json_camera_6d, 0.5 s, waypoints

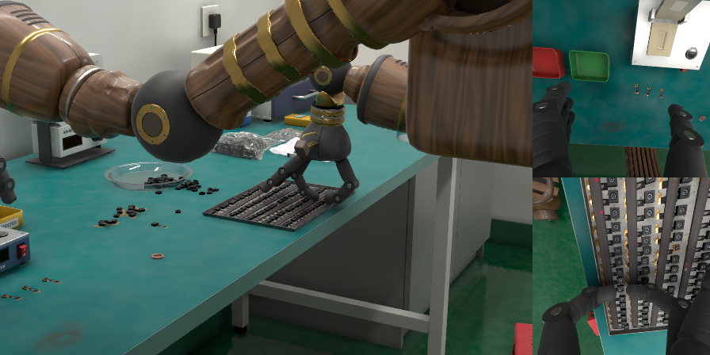R 99 43 1592, -5 95 29, -88 -18 44, 11, tips 0 -15 128, 23 104 128, 0 14 131, -23 104 128. L -385 38 1131, 0 96 27, 48 -24 84, 126, tips 0 76 145, 23 -74 147, 0 -74 147, -23 -74 147. Camera 485, 0 -96 -28
{"right": {"position": [0.099, 0.043, 1.592], "rotation": [-0.477, 0.237, -0.846, -0.878, -0.179, 0.445], "gripper": 0.011, "thumb": [0.000, -0.015, 0.128], "index": [0.023, 0.104, 0.128], "middle": [0.000, 0.014, 0.131], "ring": [-0.023, 0.104, 0.128]}, "left": {"position": [-0.385, 0.038, 1.131], "rotation": [-0.876, -0.133, 0.464, 0.483, -0.240, 0.842], "gripper": 0.126, "thumb": [0.000, 0.076, 0.145], "index": [0.023, -0.074, 0.147], "middle": [0.000, -0.074, 0.147], "ring": [-0.023, -0.074, 0.147]}}

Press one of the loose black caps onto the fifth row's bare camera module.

{"right": {"position": [0.099, 0.039, 1.591], "rotation": [-0.477, 0.237, -0.846, -0.878, -0.180, 0.444], "gripper": 0.015, "thumb": [0.000, -0.019, 0.129], "index": [0.023, 0.103, 0.129], "middle": [0.000, 0.015, 0.131], "ring": [-0.023, 0.103, 0.129]}, "left": {"position": [-0.385, 0.038, 1.131], "rotation": [-0.876, -0.133, 0.464, 0.483, -0.240, 0.842], "gripper": 0.126, "thumb": [0.000, 0.076, 0.145], "index": [0.023, -0.074, 0.147], "middle": [0.000, -0.074, 0.147], "ring": [-0.023, -0.074, 0.147]}}
